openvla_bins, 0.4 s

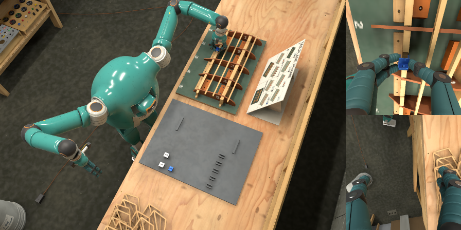R -409 243 1527, 11 46 88, 84 43 -33, 126, tips 0 -75 146, 12 74 147, -12 74 147. L 275 -409 1980, 2 44 90, 91 37 -20, 14, tips 0 16 145, 12 -14 146, -12 -15 146. Base. Camera 1681, -6 -45 -89

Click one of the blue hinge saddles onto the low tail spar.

128 128 128 128 128 128 255 128 128 128 128 128 128 128 128 128 130 129 131 130 128 128 0 128 129 128 128 127 129 128 127 129 128 128 128
